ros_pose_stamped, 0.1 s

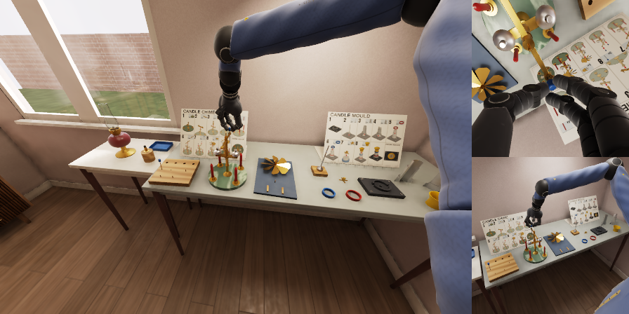R 851 -78 1062, 40 -3 -92, 68 68 28, 0, tips 0 -12 176, 15 13 178, -15 3 175. Base. Head -7 34. Camera 144 -15 1376, 82 -10 -57, -12 -99 0
pose: {position: {x: 0.8515, y: -0.0778, z: 1.0621}, orientation: {x: 0.397, y: 0.895, z: 0.069, w: 0.192}}
gripper: {position: 0.0000}
thumb: {thumb_x: 0.0000, thumb_y: -0.0125, thumb_z: 0.1765}
index: {index_x: 0.0152, index_y: 0.0128, index_z: 0.1782}
middle: {middle_x: -0.0152, middle_y: 0.0028, middle_z: 0.1752}
base: {forward: 0.0000, left: 0.0000, turn_left: 0.000}
head: {pan: -0.125, tilt: 0.600}

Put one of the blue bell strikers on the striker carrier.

pose: {position: {x: 0.8508, y: -0.0777, z: 1.0567}, orientation: {x: 0.397, y: 0.895, z: 0.069, w: 0.192}}
thumb: {thumb_x: 0.0000, thumb_y: -0.0050, thumb_z: 0.1736}
index: {index_x: 0.0152, index_y: 0.0001, index_z: 0.1733}
middle: {middle_x: -0.0152, middle_y: 0.0021, middle_z: 0.1749}
